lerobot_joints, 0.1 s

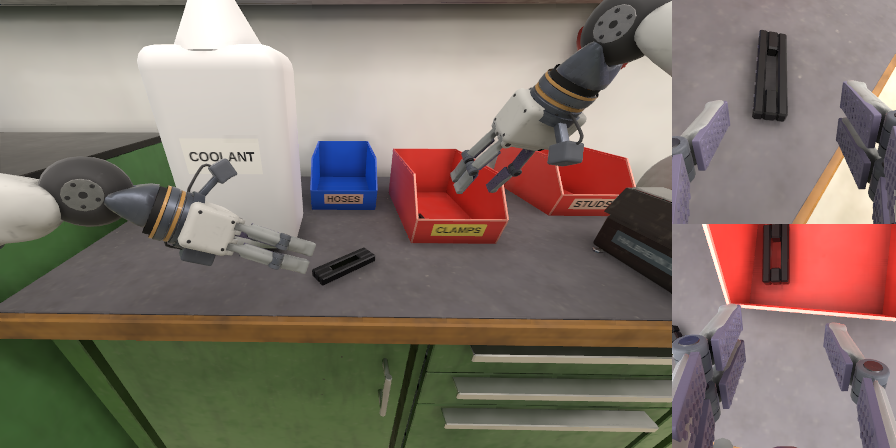R joints 147 41 76 71 -73 -76 26, 590 -241 161, 47 19 -86, 10 -98 -16, 56. L joints 133 58 78 113 114 35 1, 484 79 87, 39 -74 -55, -79 -57 23, 74. Torso joints 373. Camera 159 1 307, 88 1 -48, 1 -100 0
{"right_j1.pos": 147.0, "right_j2.pos": 40.9, "right_j3.pos": 75.6, "right_j4.pos": 71.1, "right_j5.pos": -72.8, "right_j6.pos": -75.8, "right_j7.pos": 26.4, "right_grip.pos": 47, "left_j1.pos": 133.1, "left_j2.pos": 57.8, "left_j3.pos": 78.1, "left_j4.pos": 112.9, "left_j5.pos": 114.2, "left_j6.pos": 34.6, "left_j7.pos": 0.6, "left_grip.pos": 62, "t1.pos": 372.9}

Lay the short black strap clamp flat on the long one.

{"right_j1.pos": 140.8, "right_j2.pos": 39.2, "right_j3.pos": 75.7, "right_j4.pos": 68.5, "right_j5.pos": -76.0, "right_j6.pos": -65.2, "right_j7.pos": 24.6, "right_grip.pos": 42, "left_j1.pos": 131.9, "left_j2.pos": 56.4, "left_j3.pos": 78.3, "left_j4.pos": 110.9, "left_j5.pos": 115.3, "left_j6.pos": 34.8, "left_j7.pos": -0.8, "left_grip.pos": 62, "t1.pos": 372.6}
